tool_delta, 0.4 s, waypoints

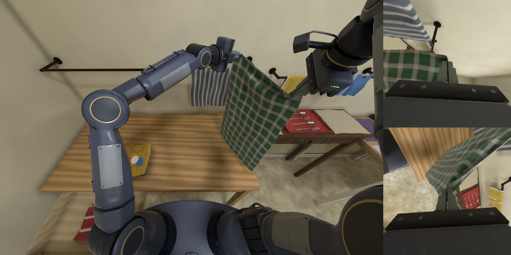R 309 221 322, 5 94 35, 21 -35 91, 2. L 188 205 590, 76 19 63, 15 -98 12, 2. Base. Head 0 49. Camera 1597, 0 75 66, 100 0 0

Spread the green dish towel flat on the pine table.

R481491497500500501498 L466504537500497500498 B500500500 E499500
